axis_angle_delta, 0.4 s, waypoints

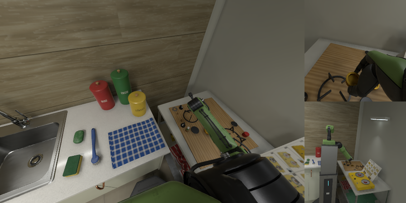R 435 -478 981, 30 -8 -95, -26 -97 0, 23, tips 15 20 124, 15 71 126, 6 45 62, -10 43 56. Base. Head -18 48. Camera 126 -25 1583, 64 -21 -74, -31 -95 0

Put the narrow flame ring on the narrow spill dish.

position: -0.1 0.0 0.0; rotation: -0.95 -0.14 -0.29 0.1; gripper: 0.8; thumb: 0.1 1.6 -0.4; index: 0.2 -1.6 -0.3; middle: 0.0 0.0 0.0; ring: 0.0 0.0 0.0
base: 0.0 0.0 -5.5
